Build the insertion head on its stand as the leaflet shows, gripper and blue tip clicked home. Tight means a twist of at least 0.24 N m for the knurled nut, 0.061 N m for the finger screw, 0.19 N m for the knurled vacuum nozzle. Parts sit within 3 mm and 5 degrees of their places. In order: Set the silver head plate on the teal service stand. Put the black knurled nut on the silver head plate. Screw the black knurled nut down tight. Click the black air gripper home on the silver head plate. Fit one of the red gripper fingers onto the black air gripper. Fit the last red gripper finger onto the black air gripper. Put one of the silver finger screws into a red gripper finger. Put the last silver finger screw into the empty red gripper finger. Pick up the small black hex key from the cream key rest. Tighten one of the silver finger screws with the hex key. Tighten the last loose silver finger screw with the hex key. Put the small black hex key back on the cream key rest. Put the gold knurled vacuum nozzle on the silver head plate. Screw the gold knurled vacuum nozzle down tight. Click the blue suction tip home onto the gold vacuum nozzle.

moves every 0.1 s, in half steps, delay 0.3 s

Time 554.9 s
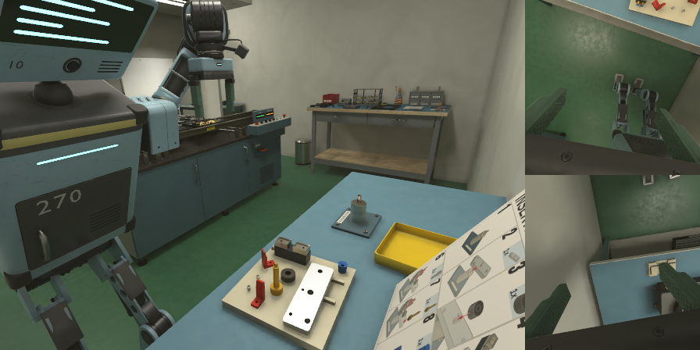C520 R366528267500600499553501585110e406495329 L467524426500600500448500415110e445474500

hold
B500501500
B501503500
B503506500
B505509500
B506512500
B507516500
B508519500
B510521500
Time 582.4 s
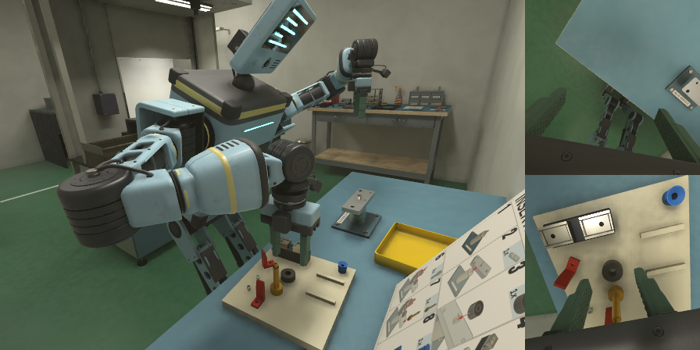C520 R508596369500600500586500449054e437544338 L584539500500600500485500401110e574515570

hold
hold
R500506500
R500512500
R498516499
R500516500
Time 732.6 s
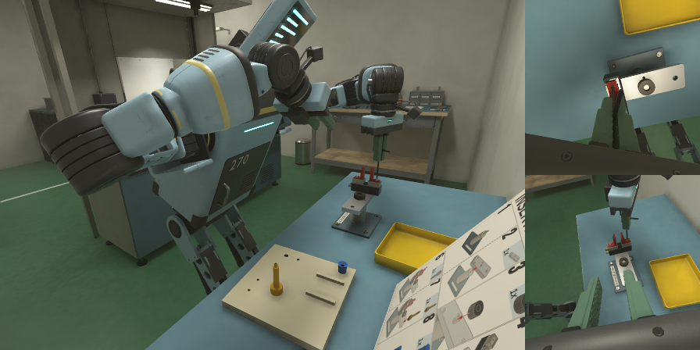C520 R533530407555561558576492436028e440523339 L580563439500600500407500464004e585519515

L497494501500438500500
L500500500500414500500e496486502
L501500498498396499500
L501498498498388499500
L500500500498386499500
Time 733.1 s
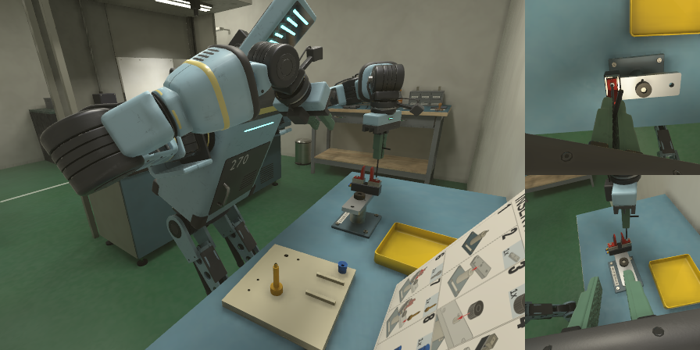C520 R533530407555561558576492436028e440523339 L579562439500600501431500428004e584516514

L500500500498386499500e495480504
L501500498498386499500
L499500497498386499500
L500502500499384497500
L500498500499386497500e492476502
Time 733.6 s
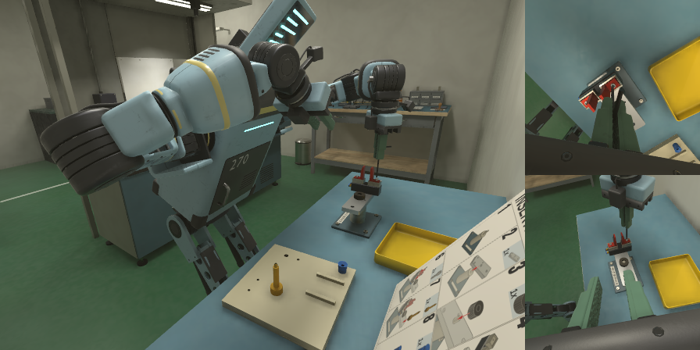C520 R533530407555561558576492436028e440523339 L579561438499600500531500405004e583512515

L500500500498386499500
L500498500498386499500
L501498498498386499500
L502500501498386499500
L502502501498384499500e490476501
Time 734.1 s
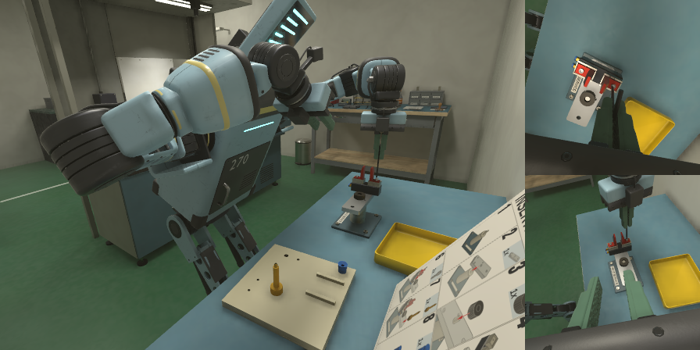C520 R533530407555561558576492436028e440523339 L579561438500600500599500483004e582507516

L500500500498384499500
L500498500498386499500
L502500501498386499500
L502500501500386500500e487474499
L499500502500386500500
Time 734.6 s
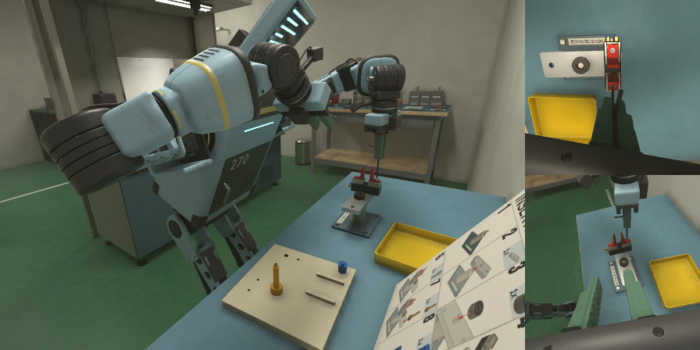C520 R533530407555561558576492436028e440523339 L579561438500600499561500579004e579502516

L500498500498386499500
L500500500498386499500
L499500502498390499500e483472494
L499500502500412500500
L500500500500440500500
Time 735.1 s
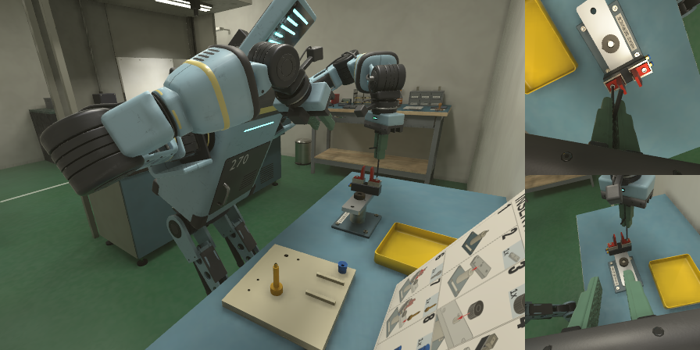C520 R533530407555561558576492436028e440523339 L580562439500600500458500591004e576495515

L502502501500468500500
L502504501
L502508501
L500510500
hold
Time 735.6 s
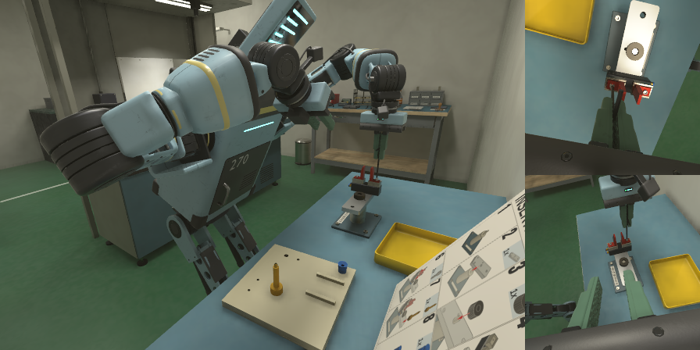C520 R533530407555561558576492436028e440523339 L580562439500600500420500560004e574492514

hold
L500502500
hold
L500502500500504500500
L500502500500530500500
L501502498502560501500
L501502498502586501500
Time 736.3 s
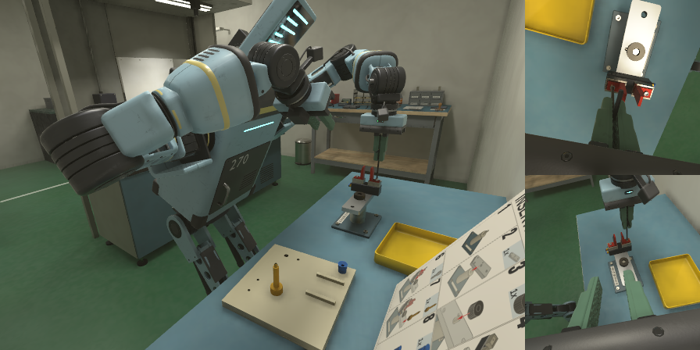C520 R533530407555561558576492436028e440523339 L580563439500600500420500561004e574492514

L501502498502606501500
L500502500500616500500e512520503
L498502499499616502500
L499502497501616503500
L499502497501618503500
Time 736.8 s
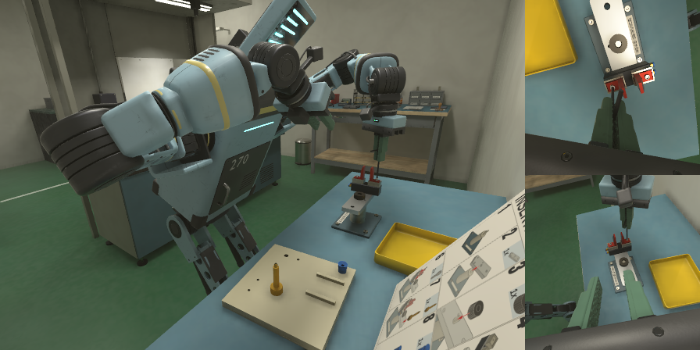C520 R533530407555561558576492436028e440523339 L580563438501600500481500598004e577498515

L498502499501618503500
L498502499502618501500e509520501
L498502499501616503500
L498502499501616503500
L498502499501616503500e508520502
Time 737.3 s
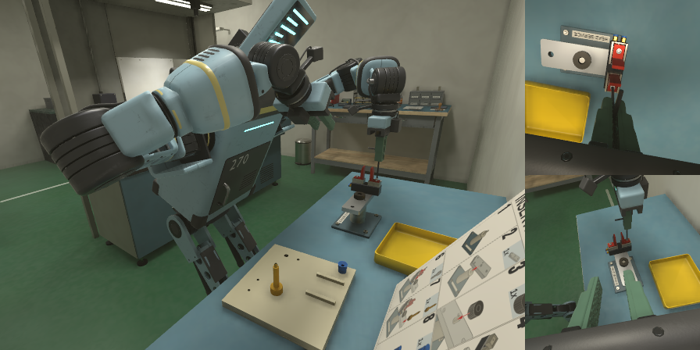C520 R533530407555561558576492436028e440523339 L580563438500600500579500561004e580504515

L498502499501616503500
L498502499501616503500
L498502499501616503500e505516499
L498502499501616503500
L497502501501616503500
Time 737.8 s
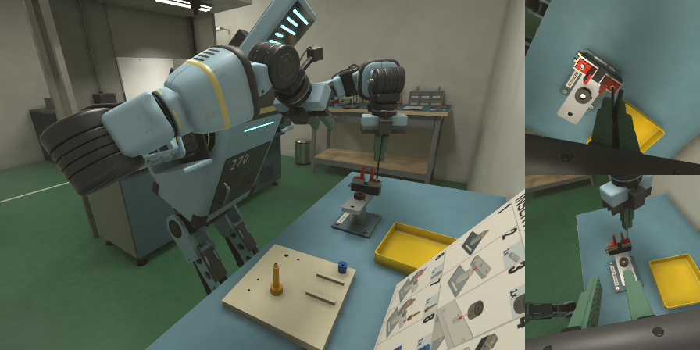C520 R533530407555561558576492436028e440523339 L580563438500600500590500457004e583510515

L497502501501616503500
L497502501501616503500e504514498
L500502500501618503500
L500502500501616503500
L500502500502616501500e503512502
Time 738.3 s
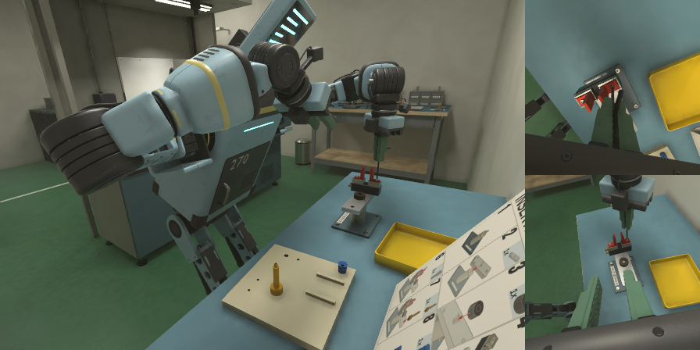C520 R533530407555561558576492436028e440523339 L580563438500600500502500400004e584514515

L500502500502612501500
L500502500502588501500
L500502500501560503500
L500496500500524500500
L498490499500490500500
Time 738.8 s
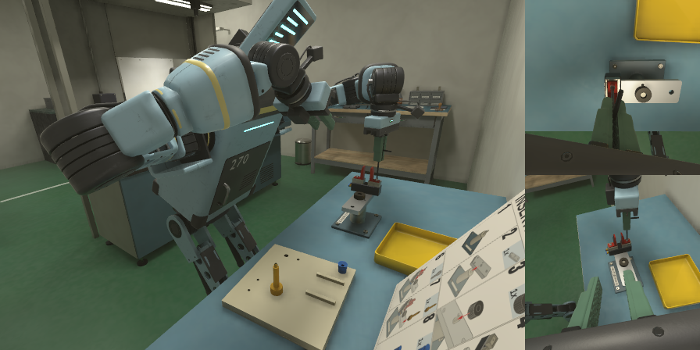C520 R533530407555561558576492436028e440523339 L580563439500600500414501449004e585518515

L498488499500462500500
L498492499500438500500e495484504
L499500502498414499500
L500500500498394499500
L500498500498386499500
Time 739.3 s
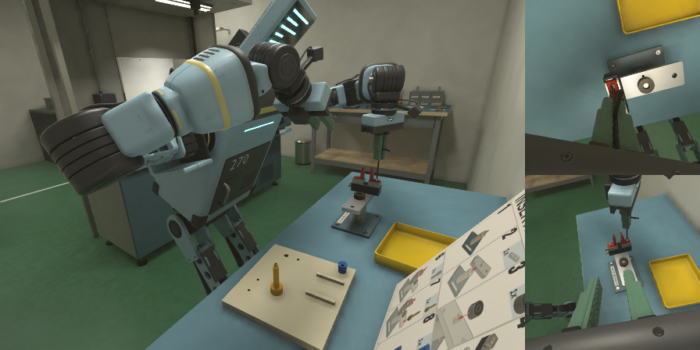C520 R533530407555561558576492436028e440523339 L580562439500600500415500448004e584516514

L499500497498386499500e495482497
L499500497498386499500
L500500500498386499500
L500502500498386499500
L501498498498386499500e493478500
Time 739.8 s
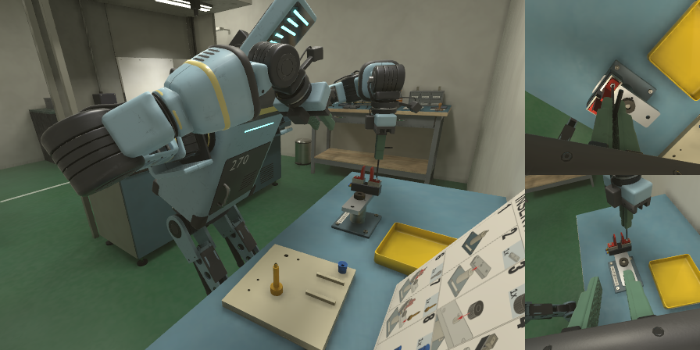C520 R533530407555561558576492436028e440523339 L579561438500600500499500400004e583512515

L501498498498386499500
L500500500498386499500
L502502501498386499500
L502500501498386499500e492478502
L500498500500386500500
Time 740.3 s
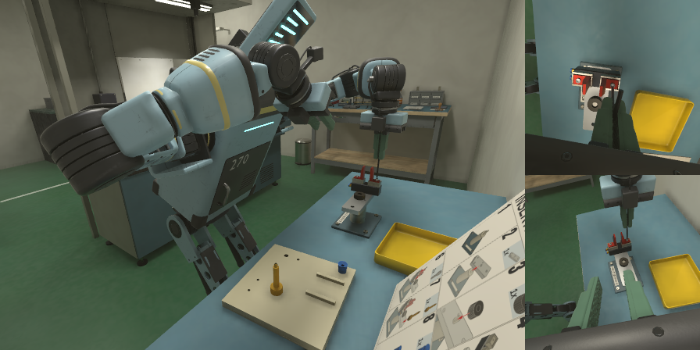C520 R533530407555561558576492436028e440523339 L579562438500600500588500453004e582508515

L500498500500386500500
L502500501498386499500e490476501
L502500501499384497500
L500500500499386497500
L500500500498386499500
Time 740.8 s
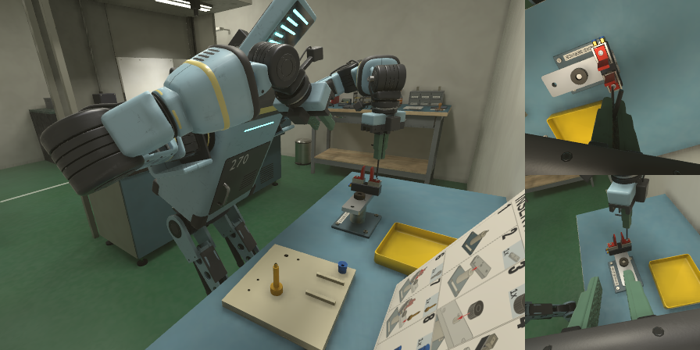C520 R533530407555561558576492436028e440523339 L580562438500600500583501556004e580503516

L499500502498386499500e486474501
L501500503498386499500
L500500500498386499500
L500498500500390500500
L500500500500412500500e484476495
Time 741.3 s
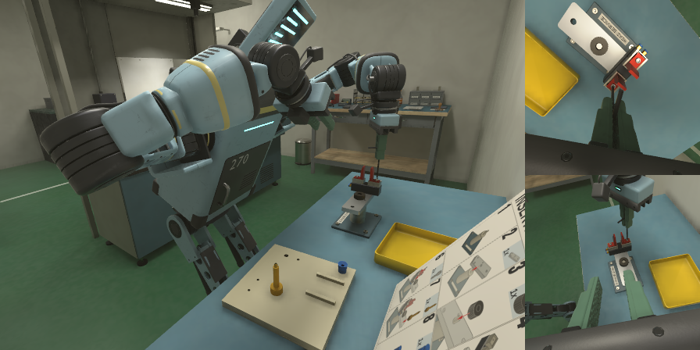C520 R533530407555561558576492436028e440523339 L580562438501600500490500599004e576496515

L500500500498438499500
L499502502500468500500
L501504503
L502508501
L501510498
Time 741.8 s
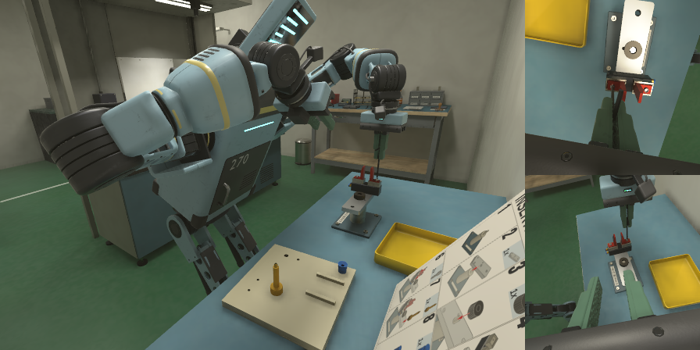C520 R533530407555561558576492436028e440523339 L580562439501600500421500561004e573491514

L500508500
hold
hold
L500502500500530500500
L500502500500562500500
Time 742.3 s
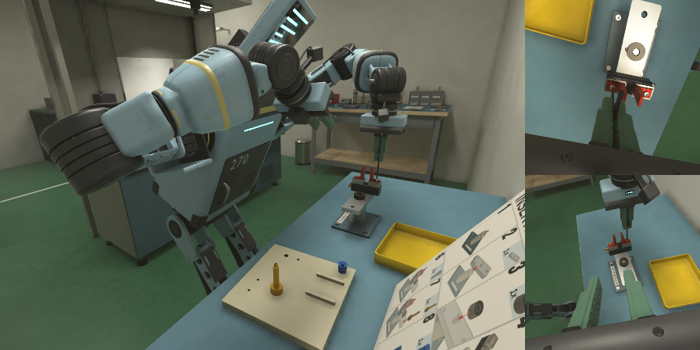C520 R533530407555561558576492436028e440523339 L580563439500600500420500560004e573492514

L501502498502588501500
L501502498502606501500
L499502497501616503500e514524504
L499502497501618503500
L498502499501618503500
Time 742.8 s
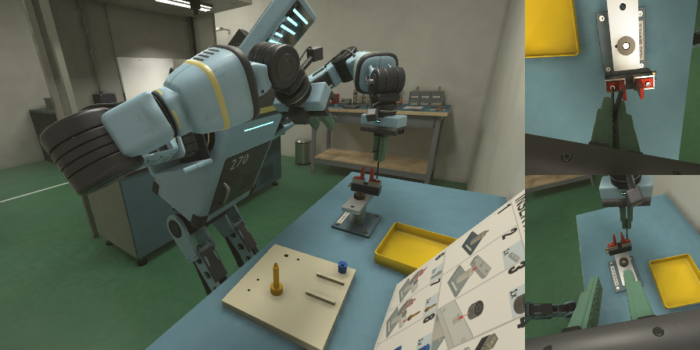C520 R533530407555561558576492436028e440523339 L580563439501600500460500592004e576496515

L498502499499618502500
L498502499499618502500e511522504
L498502499501616503500
L498502499501618503500
L498502499501618503500
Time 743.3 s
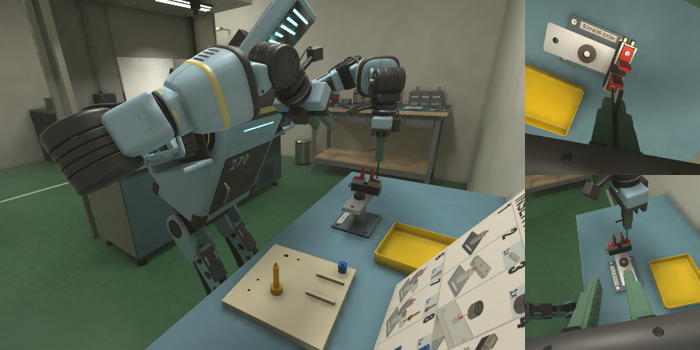C520 R533530407555561558576492436028e440523339 L580563438501600500564500577004e580503515

L498502499501616503500e507518500
L498502499501616503500
L498502499501618503500
L498502499501616503500
L498502499501616503500e504514500
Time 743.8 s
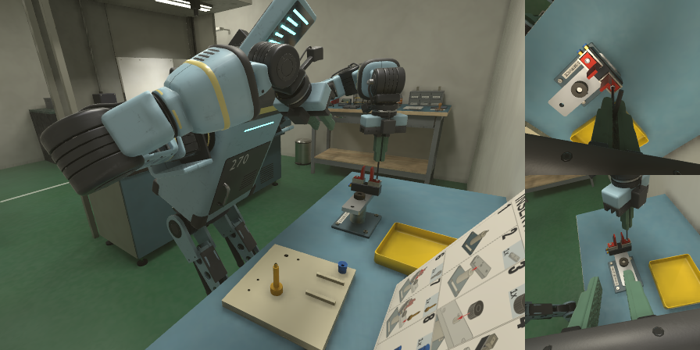C520 R533530407555561558576492436028e440523339 L580563438500600500598500478004e582508515

L497502501501616503500
L497502501501616503500
L497502501501616503500
L498502499501616503500e504514498
L500502500501616503500
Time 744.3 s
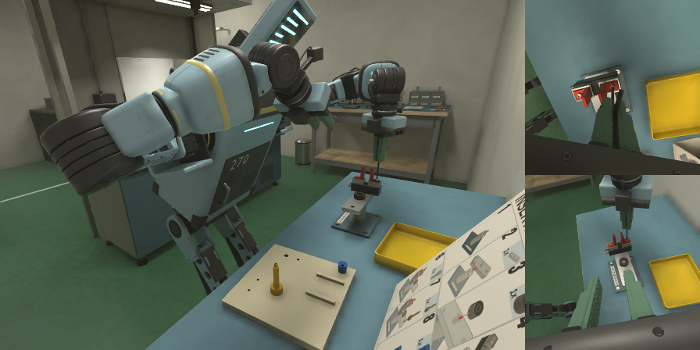C520 R533530407555561558576492436028e440523339 L580563438500600500524500403004e584513515

L499502502502618501500
L499502502502612501500
L500502500501588503500e501508498
L500502500501560503500
L498496499502524501500
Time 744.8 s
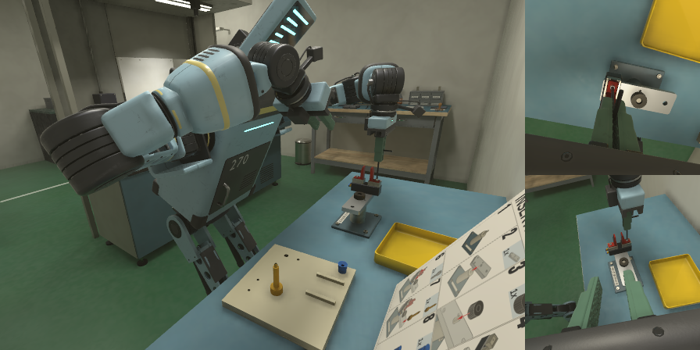C520 R533530407555561558576492436028e440523339 L580563439501600500424501435004e585517515

L498490499500492500500
L498488499500462500500
L497492501498438499500
L500500500498414499500
L501500498498394499500e496484500
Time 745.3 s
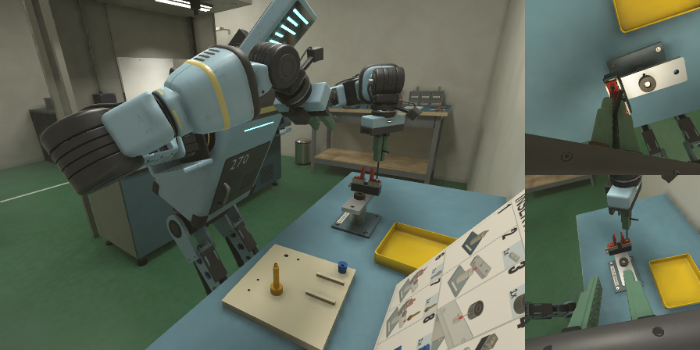C520 R533530407554561558576492436028e440523339 L580562439500600500409500458004e585517514

L501500498498386499500
L498500499498386499500
L500498500498386499500e495482504
L500500500498386499500
L500500500498386499500
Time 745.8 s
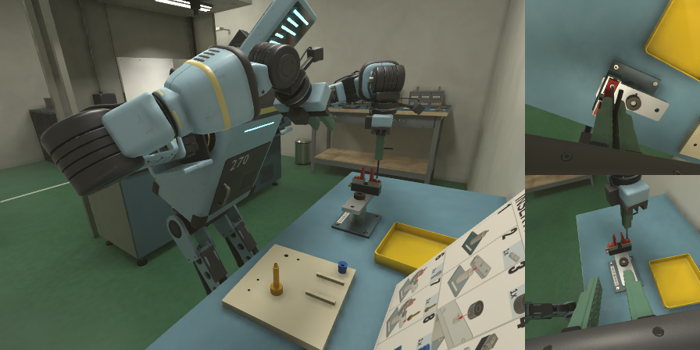C520 R533530407555561558576492436028e440523339 L579562438500600500478500403004e584514515

L500500500498386499500
L501500498498386499500e492476502
L501500498498386499500
L501498498498384499500
L500500500498384499500
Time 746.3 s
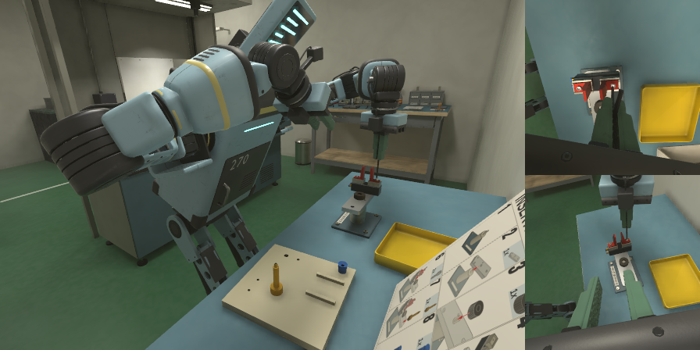C520 R533530407555561558576492436028e440523339 L579562438500600500575500434004e582509515

L502500501498386499500
L502500501498386499500e490476501
L502500501500386500500
L500498500500386500500
L500500500498386499500e488476497
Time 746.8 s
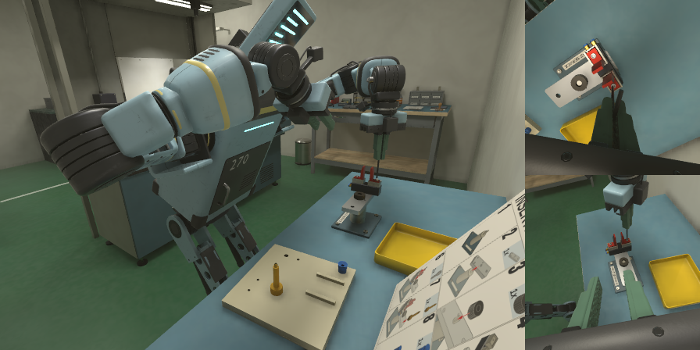C520 R533530407555561558576492436028e440523339 L580562438500600499593500537004e580504516

L499500502499386497500
L501500503498386499500
L500500500498386499500
L500500500498386499500e481470496
L500500500500390500500
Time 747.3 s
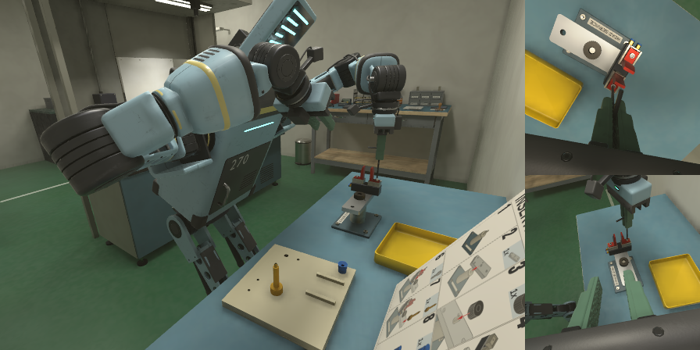C520 R533530407555561558576492436028e440523339 L580562438500600500511500599004e577497515

L499498502500412500500e495492497
L499500502500438500500
L501504503500468500500
L502504501
L502508501
